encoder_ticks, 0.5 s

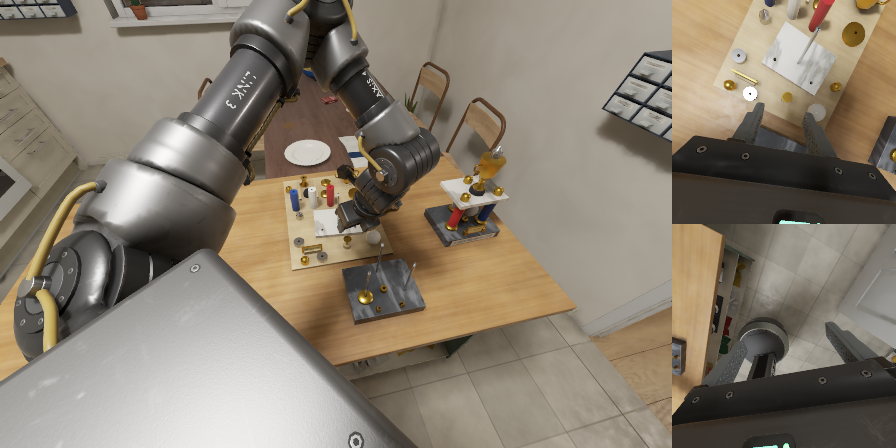R joints 127 39 -128 100 -73 25 145, 528 -352 265, 0 0 -100, 0 -100 0, 110. L joints 117 18 -136 125 -71 -5 73, 466 303 152, 17 40 -90, 92 -40 -1, 54. Torso joints 756. Base. Head 41 48. Camera 110 52 631, 51 44 -74, 65 -76 0
3497,2497,588,3189,1222,2336,3699,110,3384,2258,498,3472,1245,1996,2884,54,756,0,0,2048,2511,2592

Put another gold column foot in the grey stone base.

3496,2498,588,3190,1224,2334,3699,110,3301,2597,588,3303,1308,1807,2074,54,758,0,0,2048,2511,2592
